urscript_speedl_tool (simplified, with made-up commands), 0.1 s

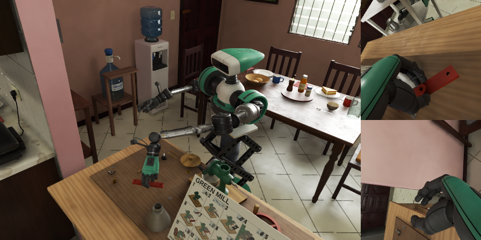R -225 844 1505, -38 5 -92, -79 50 35, 26, tips 15 26 125, 23 67 125, 6 68 125, -10 40 66, -22 39 59. L -125 914 907, 0 100 0, 13 0 99, 20, tips 15 -29 124, 24 -64 125, 6 -65 125, -10 -43 56, -22 -41 50. Base. Camera 1026, 2 52 85, 100 -4 0

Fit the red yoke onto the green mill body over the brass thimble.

right: speedl(in_tool([0.000, -0.003, 0.002, 0.00, 0.00, 0.00]), a=5)
right: rq_move(185)
right: set_thumb([0.000, 0.000, 0.000])
right: set_index([0.000, 0.000, 0.000])
right: set_middle([0.000, 0.000, 0.000])
right: set_ring([0.000, 0.000, 0.000])
right: set_little([0.000, 0.000, 0.000])
left: speedl(in_tool([-0.002, -0.002, 0.001, 0.00, 0.00, 0.00]), a=5)
left: rq_move(240)
left: set_thumb([0.000, 0.000, 0.000])
left: set_index([0.000, 0.000, 0.000])
left: set_middle([0.000, 0.000, 0.000])
left: set_ring([0.000, 0.000, 0.000])
left: set_little([0.000, 0.000, 0.000])
set_base([0.015, -0.081, 0.11])
